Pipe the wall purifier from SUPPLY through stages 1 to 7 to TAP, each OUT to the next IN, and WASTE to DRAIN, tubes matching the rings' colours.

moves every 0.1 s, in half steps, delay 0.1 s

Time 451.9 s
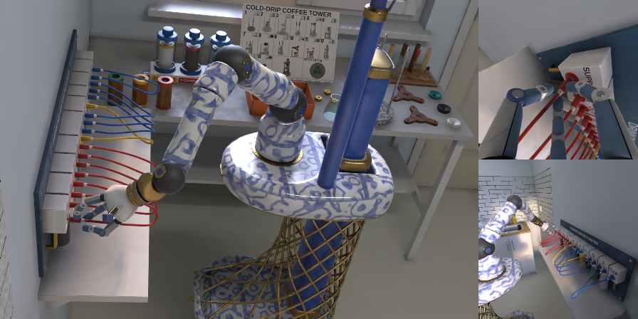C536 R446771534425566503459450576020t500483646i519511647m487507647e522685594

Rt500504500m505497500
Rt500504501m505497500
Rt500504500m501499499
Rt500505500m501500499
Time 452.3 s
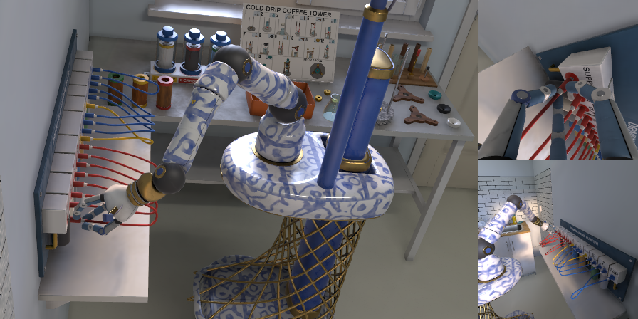C536 R446771534425566503459450576014t500488647i520511647m491505648e522685594

Rt500502499i498499499m503498498
Rt500508495i489494495m513493493
Rt500513492i482489491m520488488
Rt500514492i481489490m520488487
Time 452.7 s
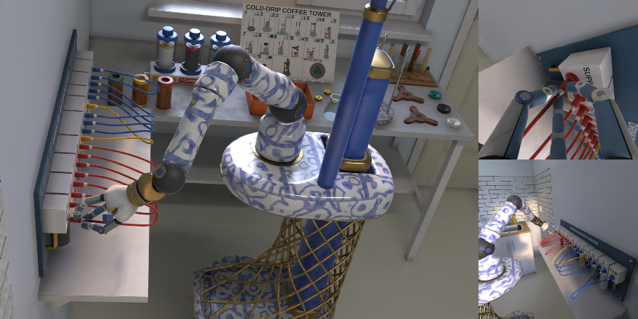C536 R446771534425566503459450576012t500490647i519511647m492505647e522685594

R498502500t500514492i481489490m520488486
R494504499t500516491i480488489m522487484
R488504501t500518490i479488488m525486482
R482506500t500519488i478487487m526486480
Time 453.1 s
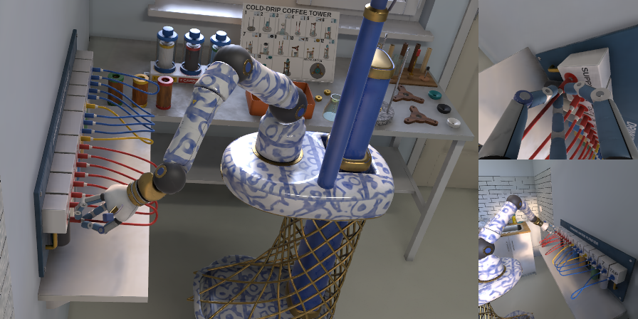C536 R446770534425566502459450576009t500491646i517510645m493504647e522685594

R478508501t500519489
R474508502m526486481
R471508500
R467510501
